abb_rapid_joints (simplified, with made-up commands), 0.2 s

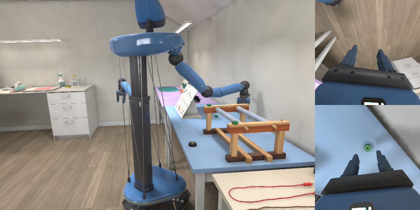R joints 42 37 66 0 -103 130, 498 -594 908, 0 0 -100, 13 -99 0, 52. L joints 83 -6 130 0 -111 -58, 118 548 930, 3 22 -97, -44 88 19, 60. Torso joints 700. Base. Camera -1183 -1150 1371, 72 65 -23, 66 -75 -3
T_ROB_R: MoveAbsJ [42.2,36.8,66.2,0.2,-103.1,130.2], v10, fine, tool0;
T_ROB_R: g_MoveTo 51.9;
T_ROB_L: MoveAbsJ [83.4,-5.7,129.9,0.1,-111.4,-57.5], v10, fine, tool0;
T_ROB_L: g_MoveTo 59.7;
Set_torso [699.8];
Set_base [0.0,0.0,0.0];

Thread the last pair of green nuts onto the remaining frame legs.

T_ROB_R: MoveAbsJ [42.3,36.7,64.7,0.2,-101.5,130.1], v50, fine, tool0;
Set_base [-0.3,0.0,0.0];
